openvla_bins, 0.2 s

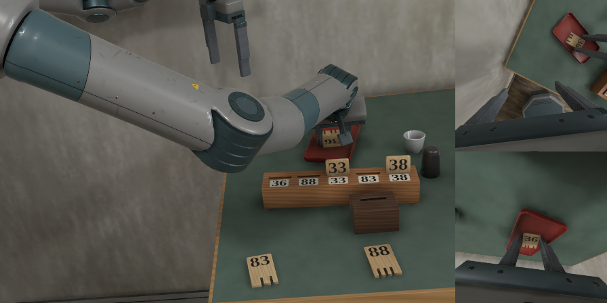R 245 -31 1305, 15 36 92, -99 9 12, 45. L 4 -214 1364, 14 87 48, 53 34 -78, 128. Camera 650, -14 -87 -48

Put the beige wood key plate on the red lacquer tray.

128 128 128 128 128 128 125 128 128 128 128 128 128 255
